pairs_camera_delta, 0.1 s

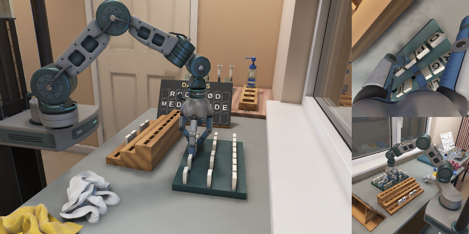R 69 81 939, -1 94 33, 98 7 -18, 6, tips 0 -13 158, 126 0 136, 0 12 158, -85 0 157. Base. Camera 449, 1 -94 -33

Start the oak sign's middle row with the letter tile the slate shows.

position x=+0 y=+0 z=+0 grip=-6 thumb thumb_x=+0 thumb_y=+6 thumb_z=-3 index index_x=+0 index_y=+0 index_z=+0 middle middle_x=+0 middle_y=-10 middle_z=-5 ring ring_x=+0 ring_y=+0 ring_z=+0 | base forward=+0 left=+0 turn_left=+0.0
